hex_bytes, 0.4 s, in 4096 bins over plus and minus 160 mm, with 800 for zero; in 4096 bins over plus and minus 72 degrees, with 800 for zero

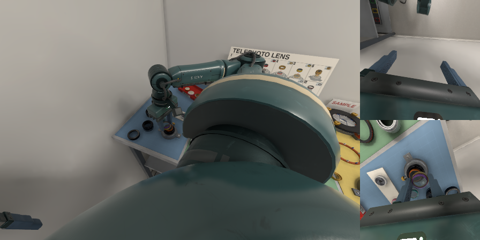R -60 383 332, 0 100 0, -62 0 -79, 40. L -350 345 -39, -1 100 -1, -53 -1 -85, 110. Base. Head -58 47. Camera 1304, 0 73 68, 100 0 0

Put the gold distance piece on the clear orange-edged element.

82C78D8388078087E1BAA800800800800800800000800800800800800
